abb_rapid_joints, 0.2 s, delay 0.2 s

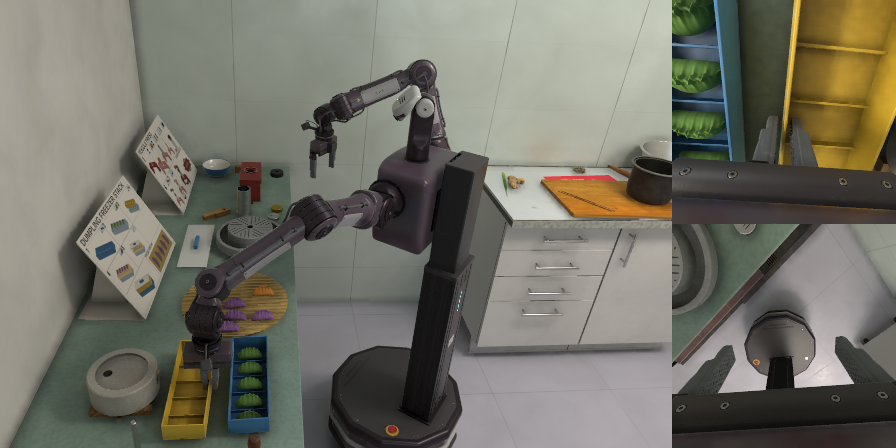R joints 162 7 -143 108 -31 58 -173, 439 -62 244, 0 0 -100, 0 -100 0, 110. L joints -4 111 -56 57 -44 47 16, 190 793 34, 0 0 -100, 79 62 0, 13. Torso joints 645. Base. Camera -536 1470 1055, 44 -75 -50, -84 -54 6
T_ROB_R: MoveAbsJ [162.1,6.9,-142.7,107.7,-31.3,57.8,-172.6], vmax, fine, tool0;
T_ROB_R: g_MoveTo 110.0;
T_ROB_L: MoveAbsJ [-3.8,111.2,-55.6,57.2,-44.2,47.3,15.8], vmax, fine, tool0;
T_ROB_L: g_MoveTo 12.9;
Set_torso [645.5];
Set_base [0.0,0.0,0.0];

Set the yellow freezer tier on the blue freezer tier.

T_ROB_L: MoveAbsJ [-3.9,111.3,-55.5,57.2,-44.3,47.4,15.7], vmax, fine, tool0;
T_ROB_L: g_MoveTo 6.7;
